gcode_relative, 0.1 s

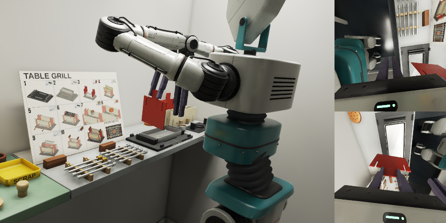R 463 57 213, 2 28 -96, -100 4 0, 44. L 261 112 183, 0 1 -100, 98 20 0, 13. Base. Camera -397 847 397, 68 -70 -21, -69 -71 12

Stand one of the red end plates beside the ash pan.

T1 G91 G1 X-10.7 Y15.9 Z-6.0 A-0.1 B0.0 C3.8 S33.6
